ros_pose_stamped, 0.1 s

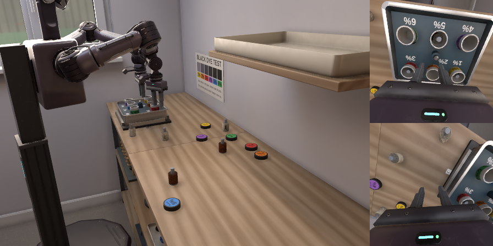R 498 -62 143, 1 0 -100, -28 96 0, 36. L 518 164 146, 0 0 -100, 22 98 0, 36. Base. Camera -225 -1463 587, 50 80 -33, 84 -55 -6
right_pose: {position: {x: 0.4979, y: -0.0618, z: 0.1430}, orientation: {x: -0.139, y: 0.990, z: 0.002, w: 0.003}}
right_gripper: {position: 0.0364}
left_pose: {position: {x: 0.5183, y: 0.1637, z: 0.1456}, orientation: {x: -0.110, y: -0.994, z: -0.001, w: 0.000}}
left_gripper: {position: 0.0363}
base: {forward: 0.0000, left: 0.0000, turn_left: 0.000}

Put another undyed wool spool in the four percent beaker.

right_pose: {position: {x: 0.4819, y: -0.1090, z: 0.1373}, orientation: {x: -0.139, y: 0.990, z: 0.001, w: 0.001}}
left_pose: {position: {x: 0.4838, y: 0.1212, z: 0.1449}, orientation: {x: -0.162, y: -0.987, z: -0.001, w: 0.001}}
base: {forward: 0.0000, left: -0.0001, turn_left: 0.000}
